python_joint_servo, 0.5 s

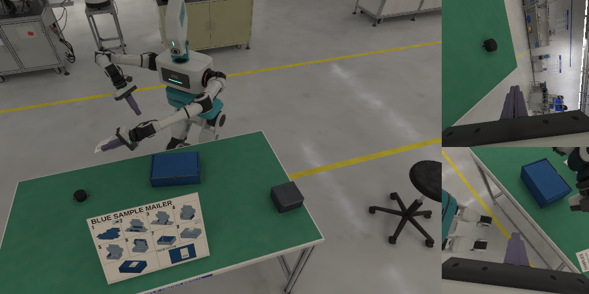R joints 113 38 -90 98 -59 78 -26, 445 -55 189, 1 42 -91, 100 -3 0, 0. L joints 103 18 -115 60 -13 20 30, 730 -36 172, 54 -76 -37, 22 -30 93, 0. Torso joints 255. Base. Camera 1283 960 1182, -60 -34 -72, -49 87 -1
right.servo_j([1.972, 0.655, -1.578, 1.707, -1.027, 1.365, -0.455])
right.gripper.move(0.000)
left.servo_j([1.799, 0.323, -2.005, 1.052, -0.229, 0.347, 0.517])
left.gripper.move(0.000)
torso.move(0.255)
base.move(0.000, 0.000, 0.000)

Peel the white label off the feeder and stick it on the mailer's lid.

right.servo_j([1.973, 0.658, -1.578, 1.712, -1.029, 1.363, -0.453])
right.gripper.move(0.001)
left.servo_j([1.801, 0.321, -2.007, 1.053, -0.229, 0.346, 0.519])
base.move(0.062, 0.009, 0.274)
